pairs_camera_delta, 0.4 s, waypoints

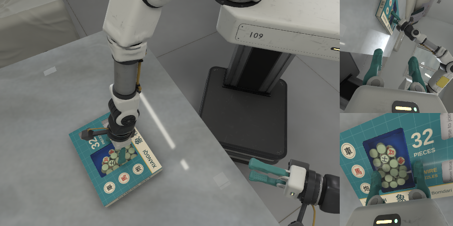R -169 112 682, -28 62 73, -54 -73 41, 72. L 193 131 491, -86 -19 47, -29 -58 -76, 57. Camera 696, 0 -49 -87

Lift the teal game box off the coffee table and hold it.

R: position x=+2 y=+0 z=+6 rotation rx=+0.0 ry=+0.1 rz=+0.0 | L: position x=+0 y=+0 z=+0
